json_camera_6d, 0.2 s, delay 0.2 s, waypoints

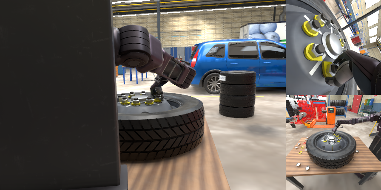R 85 20 1260, 25 89 37, -69 -10 71, 23, tips 12 15 104, 13 64 105, 5 37 56, -8 35 51, -18 34 46. Base. Camera 463, -3 -98 -17
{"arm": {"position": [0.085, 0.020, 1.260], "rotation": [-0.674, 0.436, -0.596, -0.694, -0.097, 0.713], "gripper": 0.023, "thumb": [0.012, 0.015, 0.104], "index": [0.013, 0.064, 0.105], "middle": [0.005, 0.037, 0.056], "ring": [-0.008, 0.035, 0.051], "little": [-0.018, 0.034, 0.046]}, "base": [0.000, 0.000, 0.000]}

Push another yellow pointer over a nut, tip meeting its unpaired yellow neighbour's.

{"arm": {"position": [0.085, 0.024, 1.261], "rotation": [-0.668, 0.443, -0.598, -0.699, -0.097, 0.708], "gripper": 0.009, "thumb": [0.013, 0.026, 0.103], "index": [0.014, 0.053, 0.104], "middle": [0.005, 0.037, 0.054], "ring": [-0.009, 0.035, 0.049], "little": [-0.018, 0.035, 0.043]}, "base": [0.000, -0.001, 0.000]}
